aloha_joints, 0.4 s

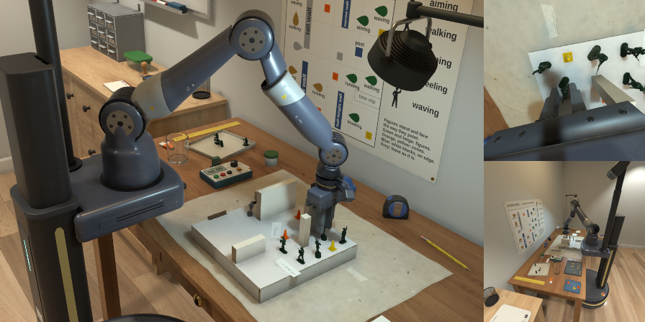R joints 42 61 78 0 42 44, 434 -335 81, -1 0 -100, -100 -8 1, 22. Torso joints 566. Base. Camera -451 -1126 861, 54 71 -45, 80 -60 2
[0.728, 1.057, 1.358, -0.008, 0.735, 0.767, 0.20, 0.566, 0.000, 0.000, 0.000]

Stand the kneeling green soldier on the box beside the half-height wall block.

[0.725, 1.055, 1.363, -0.008, 0.732, 0.769, 0.21, 0.566, 0.000, 0.000, 0.000]
